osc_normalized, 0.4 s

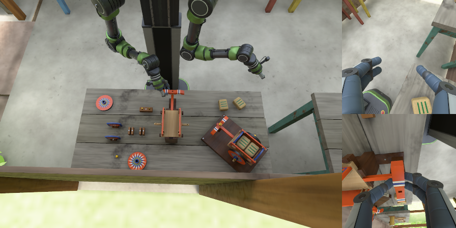R 304 42 170, 0 37 -93, -100 0 0, 17, tips 0 -17 145, 12 17 146, -12 16 146. L 172 624 234, -36 55 -76, 90 41 -12, 73, tips 0 46 145, 12 -45 146, -12 -44 146. Base. Camera 882 109 1302, -35 -3 -94, -3 100 -2

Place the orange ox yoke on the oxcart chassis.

[0.002, -0.004, -0.029, -0.001, 0.001, 0.014, 0.98, 0.000, 0.000, 0.000, 0.000, 0.000, 0.000, 0.000, 0.000, 0.000, 0.000, 0.000, 0.000, 0.000, 0.000, 0.000, -0.17, 0.000, 0.000, 0.000, 0.000, 0.000, 0.000, 0.000, 0.000, 0.000, 0.000, 0.000, 0.000]
